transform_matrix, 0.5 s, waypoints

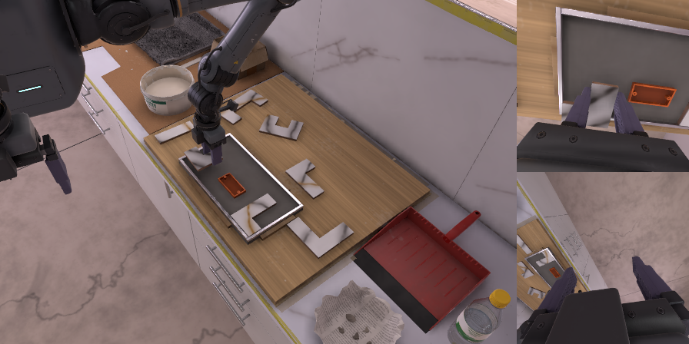R 318 34 485, 0 0 -100, 0 -100 0, 94. L -21 404 79, 0 0 -100, 98 19 0, 39. Base. Camera 805 187 975, -60 26 -76, 40 92 0
right matrix: 1.000 0.001 0.000 0.318 0.001 -1.000 0.000 0.034 0.000 0.000 -1.000 0.485; gripper: 0.094
left matrix: -0.187 0.982 -0.003 -0.021 0.982 0.187 0.004 0.404 0.004 -0.002 -1.000 0.079; gripper: 0.039
base: 0.000 0.000 0.000

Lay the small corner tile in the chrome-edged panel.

right matrix: 1.000 0.001 0.000 0.318 0.001 -1.000 -0.001 0.034 0.000 0.001 -1.000 0.485
left matrix: -0.221 0.975 -0.003 -0.030 0.975 0.221 0.004 0.402 0.004 -0.002 -1.000 0.063; gripper: 0.029
base: -0.001 0.000 0.000
